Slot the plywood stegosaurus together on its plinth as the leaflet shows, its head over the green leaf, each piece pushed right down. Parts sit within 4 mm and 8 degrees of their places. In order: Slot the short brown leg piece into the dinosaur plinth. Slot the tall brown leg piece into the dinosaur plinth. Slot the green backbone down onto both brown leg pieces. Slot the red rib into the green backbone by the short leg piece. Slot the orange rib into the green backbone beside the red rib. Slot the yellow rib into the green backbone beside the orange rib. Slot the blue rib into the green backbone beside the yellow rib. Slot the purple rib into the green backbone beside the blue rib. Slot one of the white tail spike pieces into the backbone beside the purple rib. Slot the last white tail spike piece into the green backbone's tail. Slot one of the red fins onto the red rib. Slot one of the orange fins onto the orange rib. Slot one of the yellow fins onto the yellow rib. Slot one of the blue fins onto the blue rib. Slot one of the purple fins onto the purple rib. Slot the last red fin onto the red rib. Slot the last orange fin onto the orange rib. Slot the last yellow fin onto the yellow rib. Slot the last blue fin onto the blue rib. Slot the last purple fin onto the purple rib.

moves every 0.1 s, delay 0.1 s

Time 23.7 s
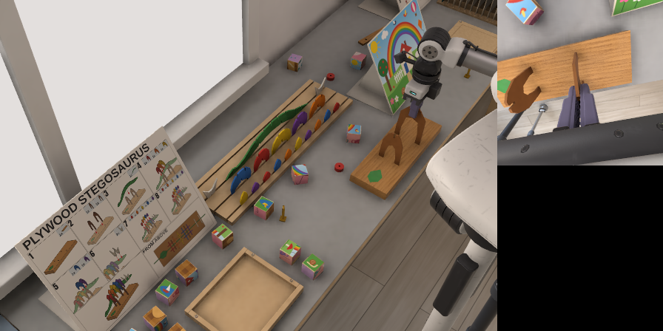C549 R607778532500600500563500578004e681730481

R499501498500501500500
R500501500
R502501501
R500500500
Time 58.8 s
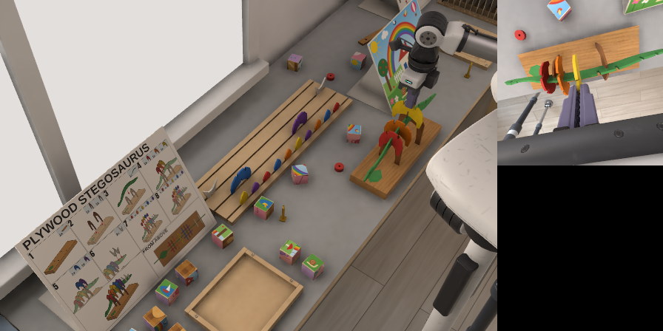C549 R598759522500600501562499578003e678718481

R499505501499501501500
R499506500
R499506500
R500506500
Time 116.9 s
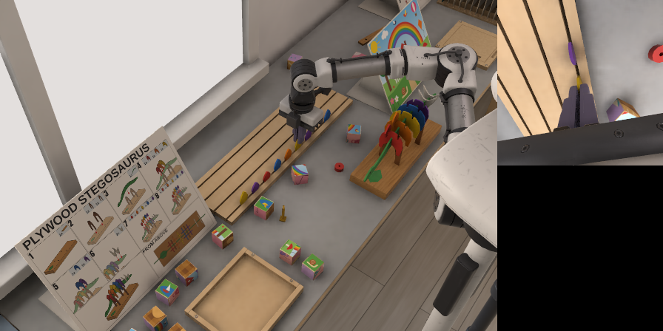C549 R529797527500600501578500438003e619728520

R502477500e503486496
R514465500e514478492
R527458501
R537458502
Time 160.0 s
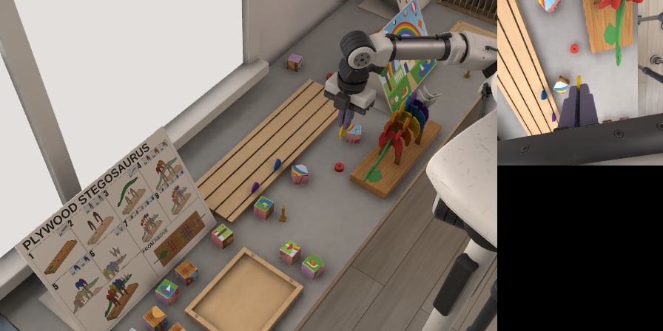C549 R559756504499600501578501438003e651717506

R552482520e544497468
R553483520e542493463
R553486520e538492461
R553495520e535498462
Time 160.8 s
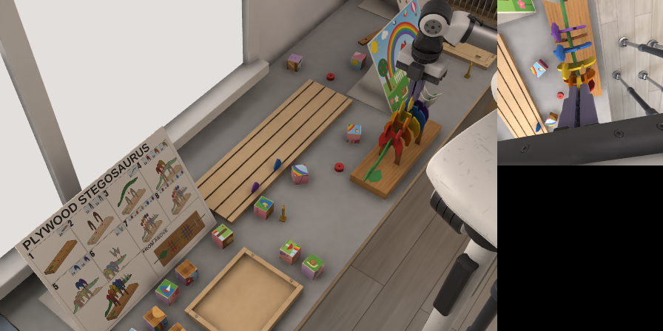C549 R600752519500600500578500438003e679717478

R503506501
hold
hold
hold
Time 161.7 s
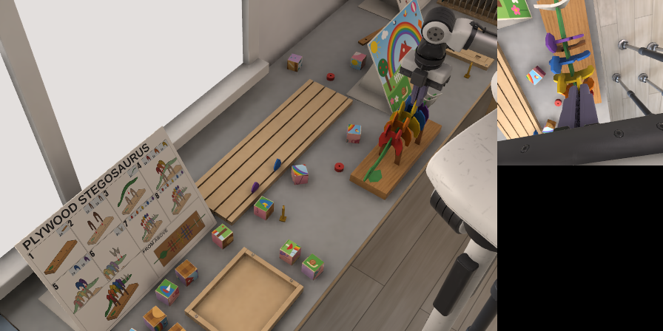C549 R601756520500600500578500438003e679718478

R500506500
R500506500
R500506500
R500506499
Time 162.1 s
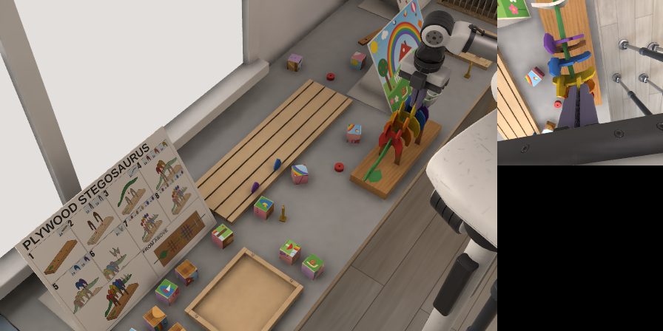C549 R601759520500600500578500438003e680719479

R500506500
R500505500
R500505500
R500505500
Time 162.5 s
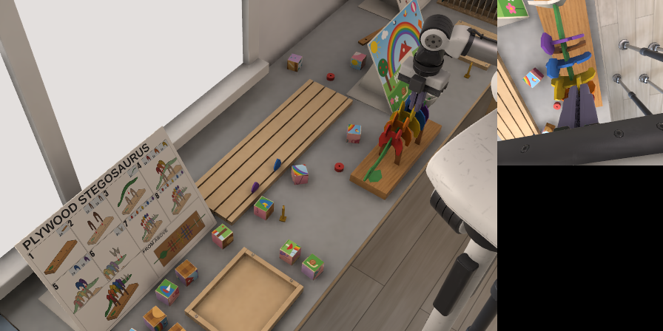C549 R601761520500600500578500438003e680720479

hold
hold
hold
hold
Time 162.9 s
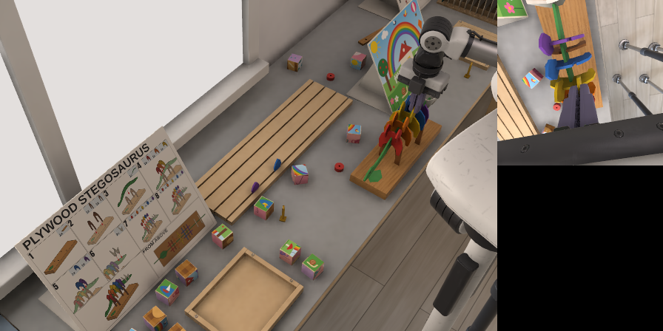C549 R601762520500600500578500438003e680721479

hold
hold
R500500500500500500515
hold
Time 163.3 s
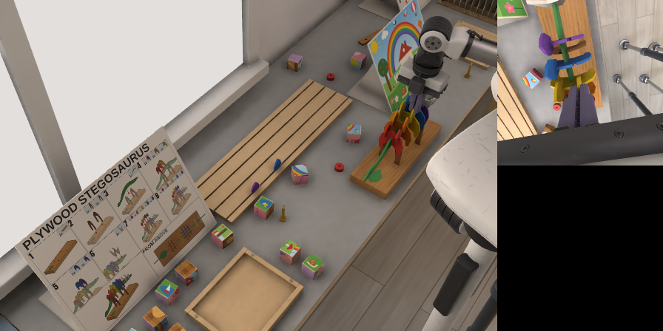C549 R601762520500600500578500438003e680721479

hold
hold
hold
hold
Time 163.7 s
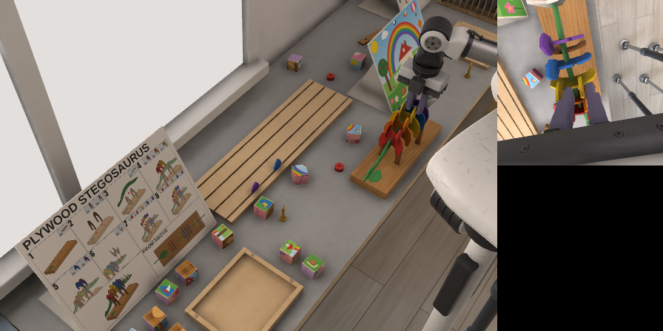C549 R601762520500600500578500438018e680721479

R500497500
R500486500
R493479499
R472483497e482481515
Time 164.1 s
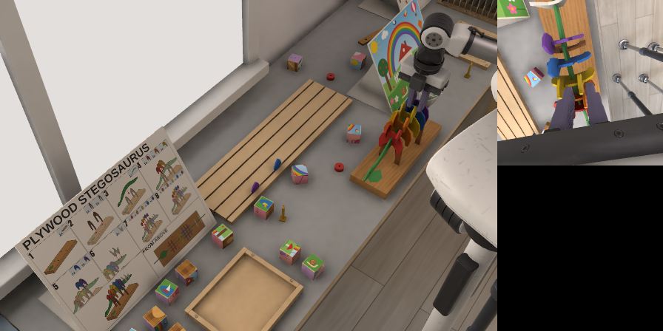C549 R600757520500600500578500438018e679719479

R452493494e470479527
R443506492e464483533
R443515491e462490535
R444521492e460507541
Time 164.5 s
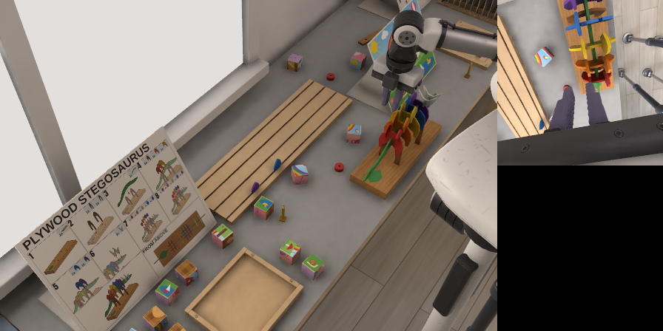C549 R578758517500600500578500438018e665711492

R445524492e457514541
R445526492e455509535
R446525492e452501528
R446526492
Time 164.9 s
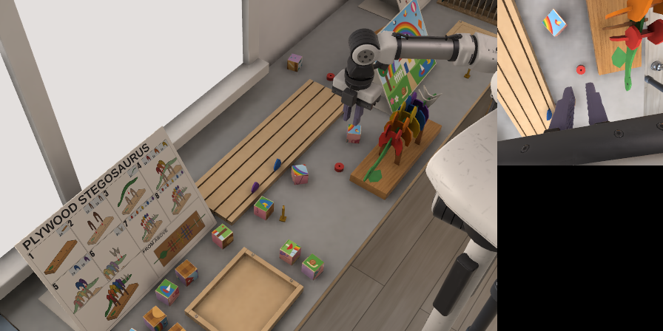C549 R555768513500600500578500438018e645714508

R446527493
R446527493
R447528493500501501500
R447529493e447511512
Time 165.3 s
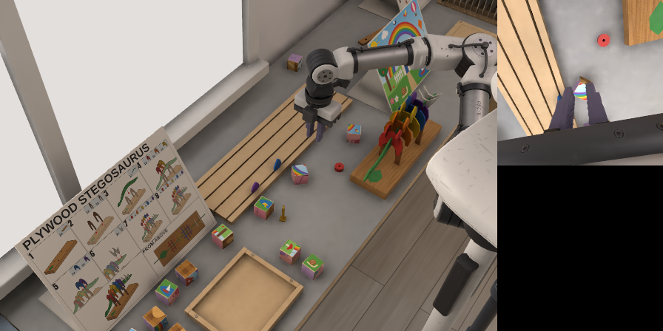C549 R529781510500600500578500437018e622718517

R450528493e450510508
R460524495
R473518497
R486510499
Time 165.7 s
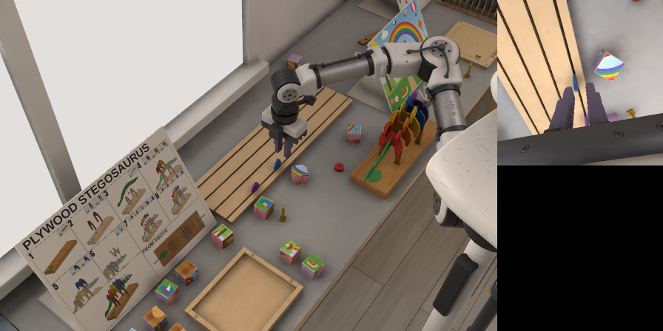C549 R514790508500600500578500437018e604723519

hold
hold
hold
hold
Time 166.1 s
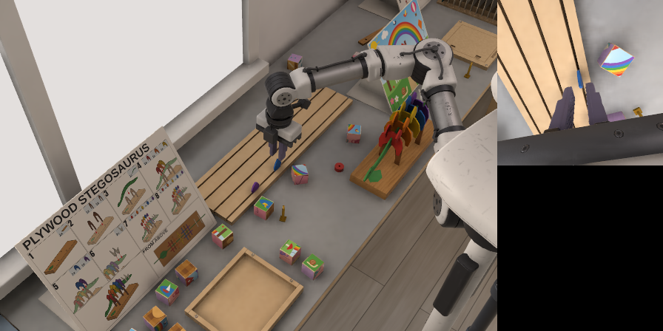C549 R513791508499600500578501437018e603723520

R500510501
R500519501
R500518500
R500511500
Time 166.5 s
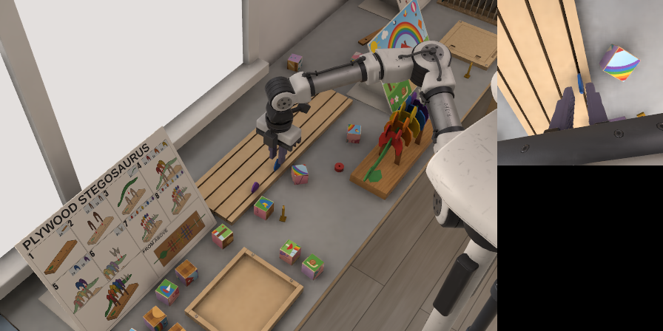C549 R513796508500600500578500437018e603726520

R500505500
hold
hold
R500500500500500500482
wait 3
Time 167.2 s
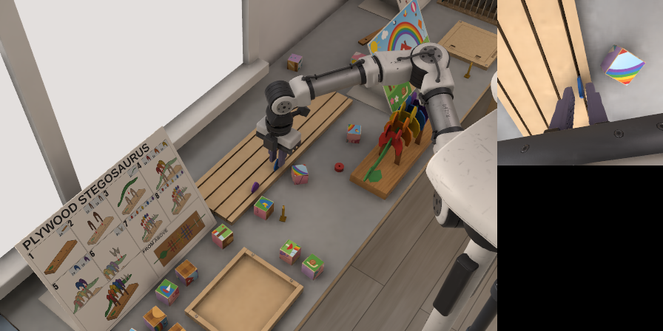C549 R513798508499600500578501437018e602727520

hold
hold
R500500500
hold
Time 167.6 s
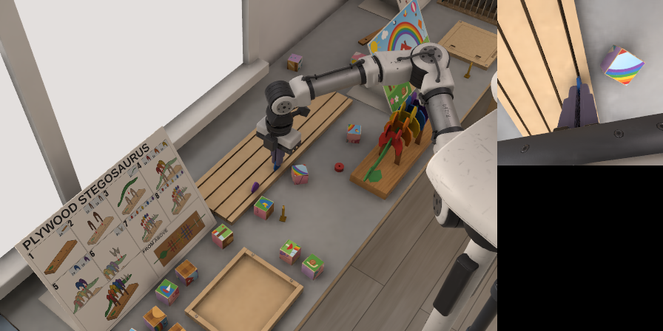C549 R513798508500600500578500437003e602727520

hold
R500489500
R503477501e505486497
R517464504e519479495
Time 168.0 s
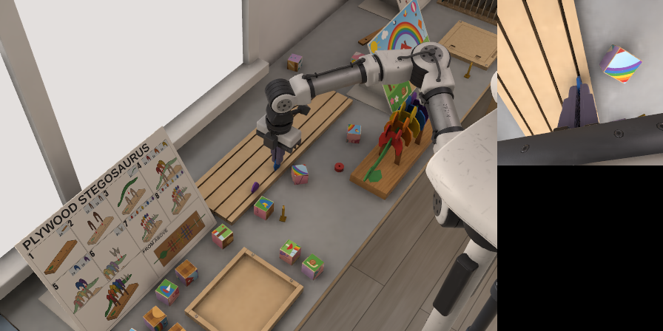C549 R514793508499600500578501437004e603725520

R533457507e535477493
R544457509e546479491
R549462509e550483489
R553466510e553488486
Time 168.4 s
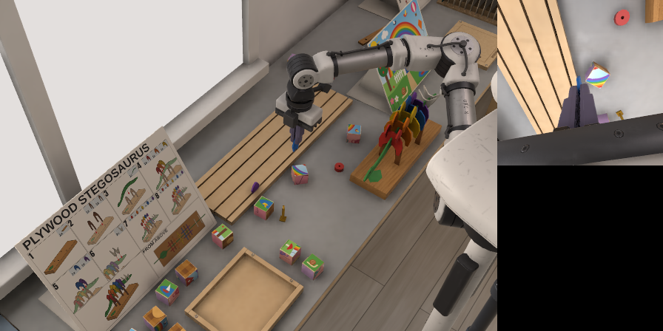C549 R530776511499600501578501437003e622716516

R555469511e553490482
R555470511
R555470511
R556471512
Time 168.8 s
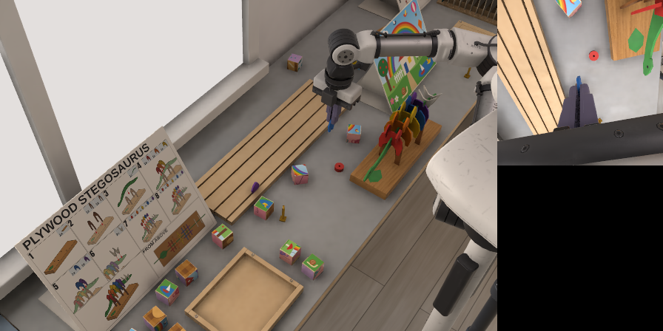C549 R554762516499600501578501437003e644713507

R556472512e545499473
R556472512e542499471
R557473511e539502470
R558475512e536506471
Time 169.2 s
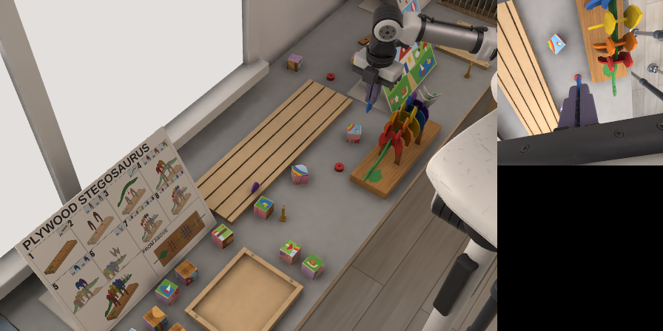C549 R581749521499600500578501437003e663713495

R558480512e533508471
R558495512e533502464
R554512511e531505464
R537525508e522511476
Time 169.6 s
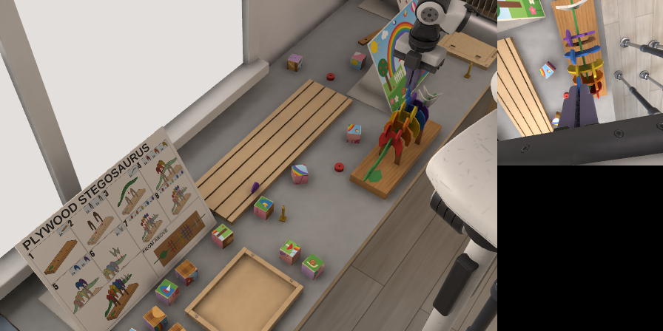C549 R602748525499600500578501437003e677716481

R517530504
R505520502
R501507500
hold
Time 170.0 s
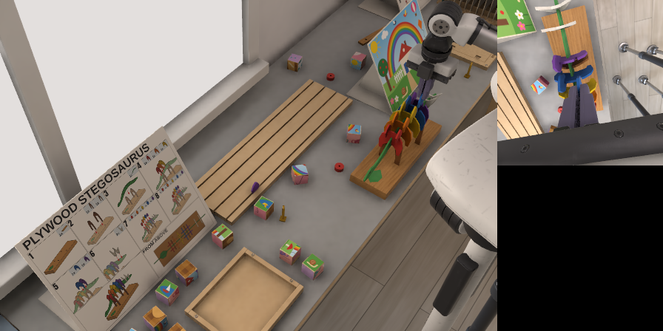C549 R607756526500600500578500437003e680720478

hold
hold
R499502500
R499504500
R500505500500499500500
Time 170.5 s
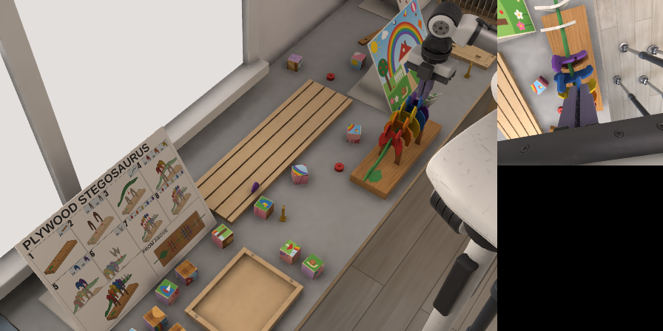C549 R606757526500600500578500437003e680721478

R500506500
R500506500
R500506500
R500506500
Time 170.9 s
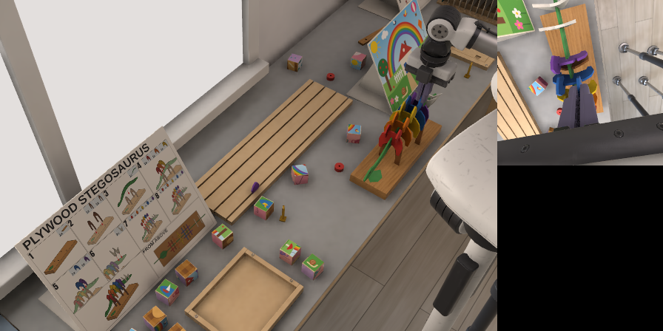C549 R607759526500600500578500438003e681722478

R500506500
R500505500
R500505500
R500506501
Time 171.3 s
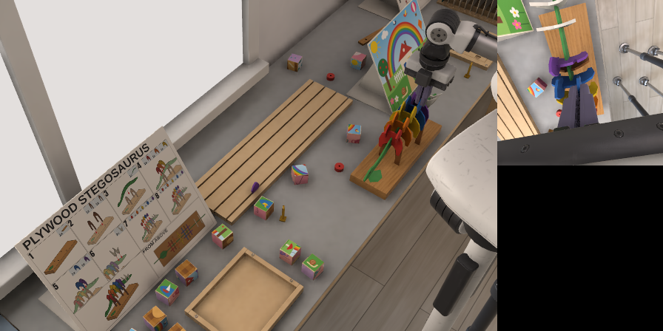C549 R607762526500600500578500438003e681723479

R500505501
hold
R500501500
hold
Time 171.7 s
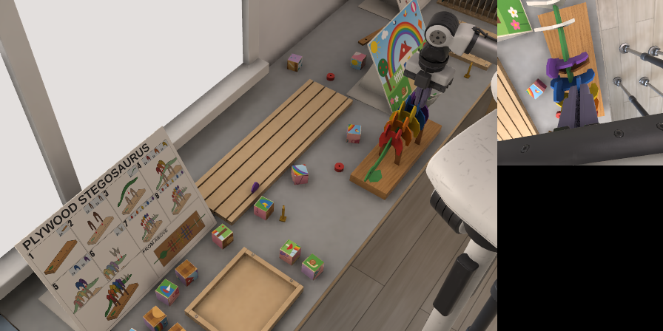C549 R607763526500600500578500438003e681724479

hold
R500500500
R500500500500500500515
hold
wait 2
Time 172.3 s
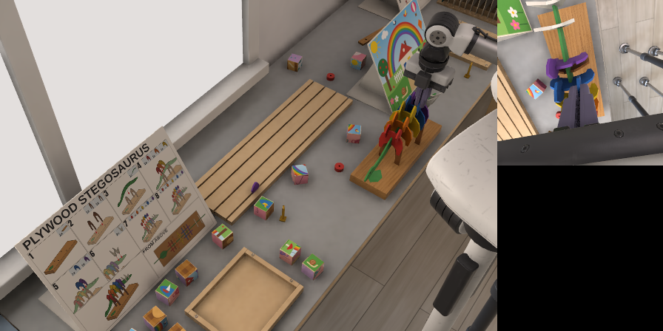C549 R607763526500600500578500438005e681724479

hold
hold
R500496500
R500485500
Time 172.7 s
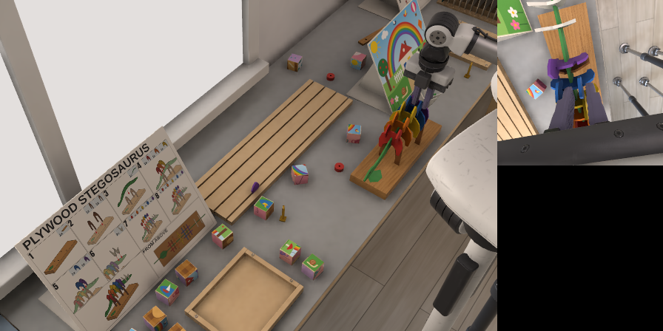C549 R607763526500600500578500438018e681724479

R492477498
R472477491e484479512
R454485484e476476520
R446497480e472481526
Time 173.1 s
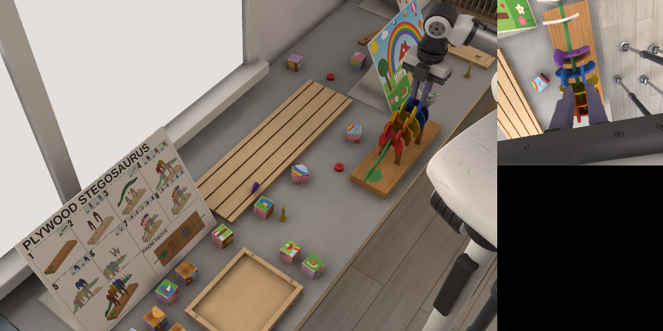C549 R599754524500600500578500438018e675716484

R445508480e469486528
R445516481e467489528
R446519481e463500533
R446520481e459510538
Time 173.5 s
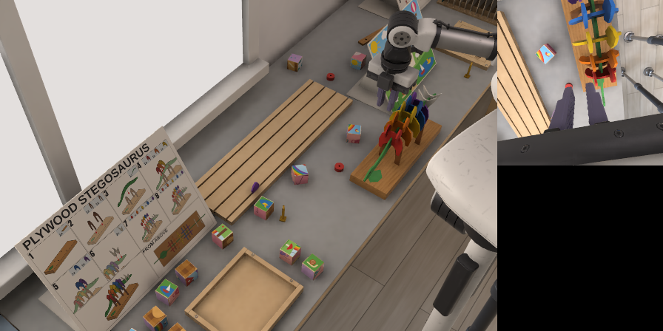C549 R575758516500600500578500438018e660712497

R446520481e455508535
R446521481e452500528
R447520481e449506527
R447521481e446516528
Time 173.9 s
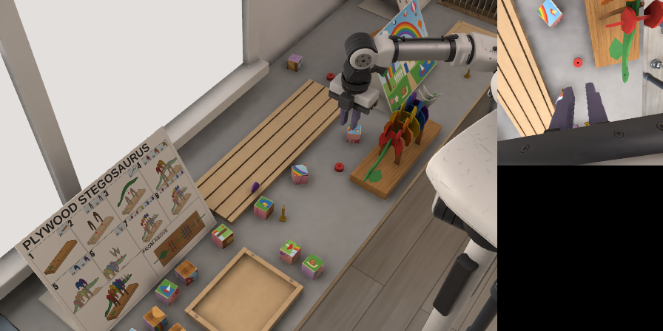C549 R552767508500600500578500438018e640714510

R447522482e444514523
R447522481
R447521481
R447522482
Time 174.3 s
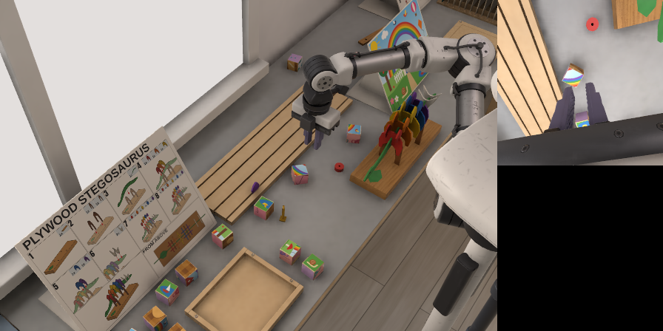C549 R529776499500600500578500438018e615719518

R447523483501501501500
R448524482e443508498
R452523483e448508495
R462522488
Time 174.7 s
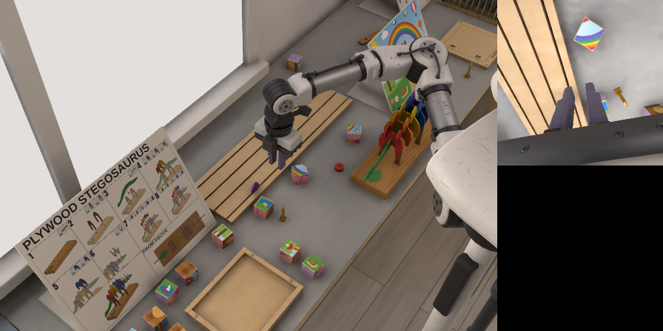C549 R507786492500600501578501437018e590723518

R475518493
R489509498
R498502500
hold
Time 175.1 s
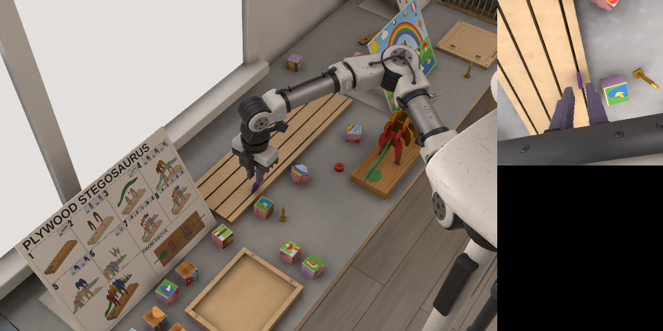C549 R498792489500600501578501437018e584726517

hold
R500510500
R499519500
R499518500
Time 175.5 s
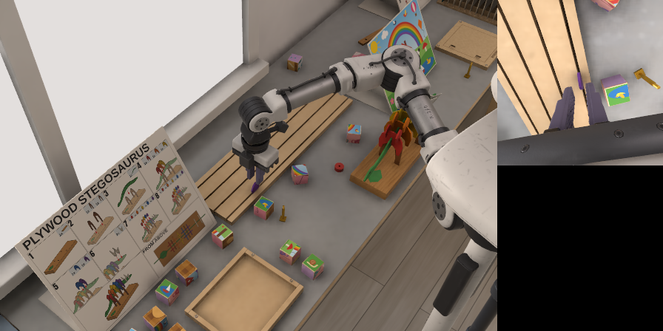C549 R498795489499600501578501437018e583728518

R500511501
hold
R501502500
R500501500500499500482
